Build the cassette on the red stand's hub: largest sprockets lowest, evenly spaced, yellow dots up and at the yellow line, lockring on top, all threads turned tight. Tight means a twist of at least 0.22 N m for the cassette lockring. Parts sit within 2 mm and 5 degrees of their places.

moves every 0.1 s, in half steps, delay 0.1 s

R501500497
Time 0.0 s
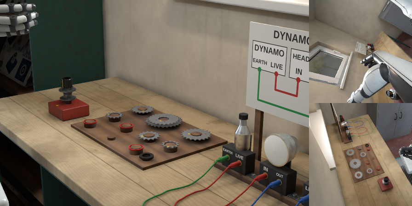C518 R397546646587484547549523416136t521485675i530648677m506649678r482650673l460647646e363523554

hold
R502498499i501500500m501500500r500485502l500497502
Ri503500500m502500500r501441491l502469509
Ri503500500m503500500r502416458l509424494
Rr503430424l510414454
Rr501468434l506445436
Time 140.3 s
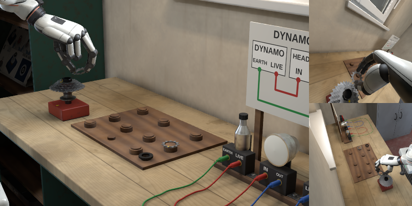C518 R436599656520597514596483477033t522541676i534594678m509597678r485561579l469560572e365523552

R461500525481474508500
R465506523481476510500
R474514516486484508500
R482518509491490505500
R489512506
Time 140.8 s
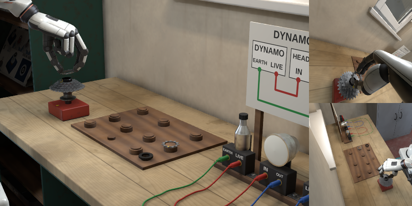C518 R426601662513599501599487499033t522541676i534594678m509597678r485561579l469560572e365523556

R496504502499498503500
hold
R501498497
hold
hold
hold
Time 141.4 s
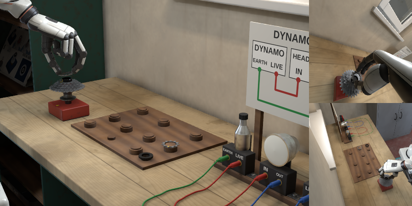C518 R425602662512599500599488501033t522541676i534594678m509597678r485561579l469560572e366523557

hold
hold
R503498496
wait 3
R497508495500492500500
R495516491502484499500
R497514490502488499500
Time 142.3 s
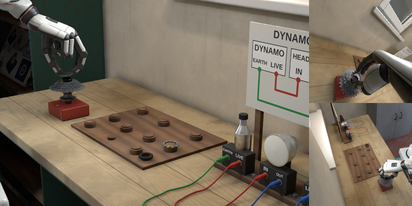C518 R425603662512599500599488504033t522541676i534594678m509597678r485561579l469560572e365523556

R500508496
R504504498
R506504499
R511504499499500503500
R512504498499500507500
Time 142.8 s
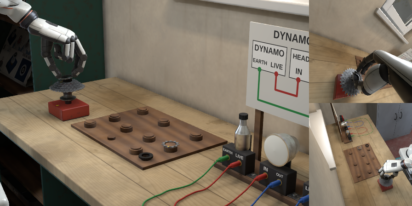C518 R425605661512599502599488509033t521541676i534593677m509596678r485561579l469560572e365523554

R512506498499500512500
R510506497498500513500
R507508496497502511500
R503510496499502507500
R501512497
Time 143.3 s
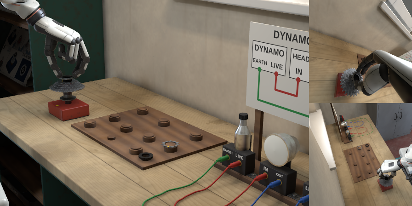C518 R426605662502600500600498510032t521540676i534592677m509595678r485561579l469560572e366523555

R501514497498500501500
hold
R500514496
hold
hold
R491504496498508488500
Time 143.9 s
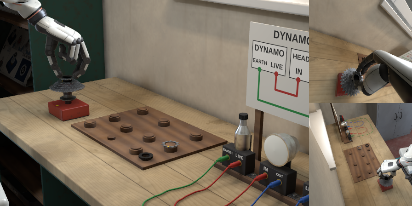C518 R426605662500600501600499510032t520541676i534593677m509596678r485561579l469560572e366523555

R485494497498514476500
R487498498499508480500
R497502499
R504504498
R507502496
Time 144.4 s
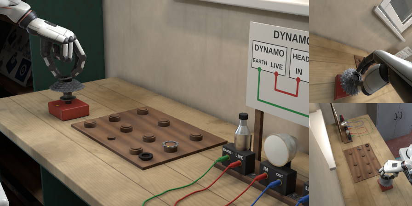C518 R425605662513599501599487504032t521541676i534593677m509596678r485561579l469560572e365523556

R509502495500502504500
R512502496500502509500
R512502496499500512500
R510502497498500513500
R505504497498500510500
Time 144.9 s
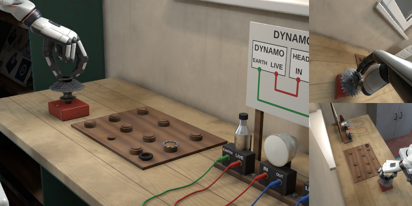C518 R426605662506600501600493504032t521540676i534592677m510595678r485561579l469560572e366523556

R504504498499502507500
hold
R501504497
R501504497500500500500
hold
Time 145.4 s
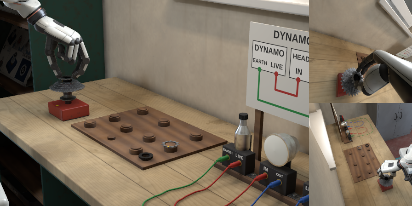C518 R426606662501600500600499503032t521540676i534592677m510595678r485561579l469560572e366524558

hold
R501504497
R501508497
hold
hold
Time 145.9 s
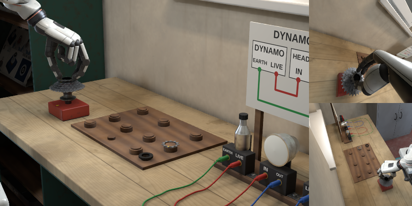C518 R426607662500600500600500504032t520540676i534592677m510595678r485561579l469560572e366524558

hold
Rt502512497i499499499m499495498r500500501l501499501
Rt501500499i499506500m499503499r500498506l502497504
Rt501487501i500515501m500511500r500497512l501498507
Rt501482501i500517501m500514500l501498507
Rt500483501m500512501l500499504
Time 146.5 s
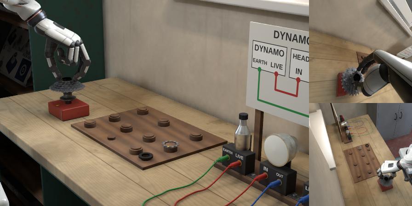C518 R426607662500600500600500504039t521538676i533598677m509599677r486558585l470557576e366524558

Rt500492500m500505500r500500503l500500502
Rt500498500r500500503l500500502
Rl500500502
Rl500500502
Rl501500502
R501488497
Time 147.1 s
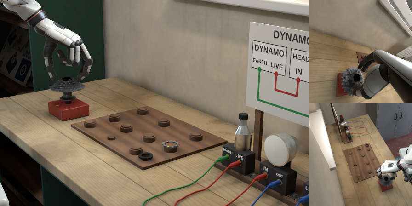C518 R426607662501600500600499503066t521523677i533610678m509610678r486557594l469556583e366524558

R503468496l501499501
R518462479502498499500
R543476450507494496500
R562492429511490492500
R570498419514486488500
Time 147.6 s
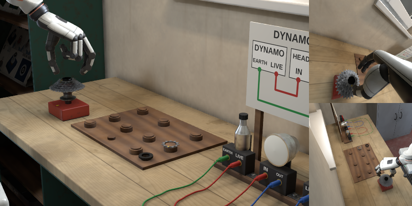C518 R431602657502600502600498506066t521523677i533610678m509610678r486557594l470555584e365523552

R570504419510486485500
R570508419508486485500
R571510421504486486500
R573512420501486488500
R573512420499484489500
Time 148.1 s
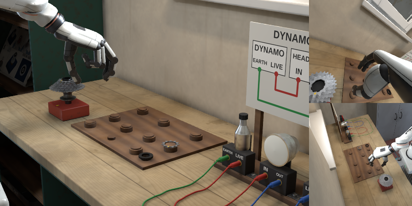C518 R449603639510599511598488518066t521523677i533610678m509610678r486557594l470555584e353525536

R575514419497484490500
R570514424496486493500
R565514431494488494500
R564514434494490494500
R561514436494490494500
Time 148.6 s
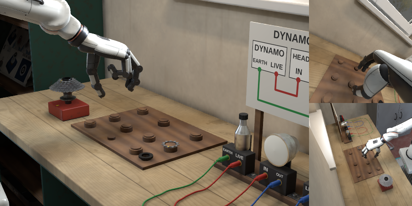C518 R468607618514598511593483534066t521523677i533610678m509610678r486557594l470555584e347526541

R557514438494490494500
R557512440495490496500
R557516440496490500500
R558518439494488501500
R564522437491488505500
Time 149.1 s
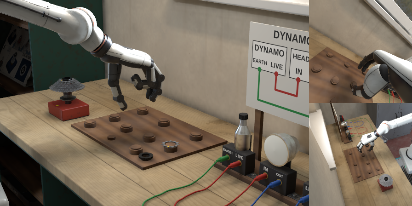C518 R486611600516598508587483545066t521523677i533610678m509610678r486557594l470555584e355524549

R570524431491486509500
R572530427493486513500
R570534431495488512500
R553532447496492509500
R532528467498498505500
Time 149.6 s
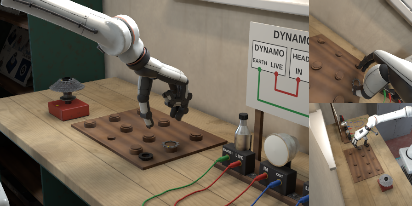C518 R505619582505600503581494558066t521523677i533610678m509610678r486557594l470555584e380525552

R514518484498500501500
R503508494
R499502498
hold
hold
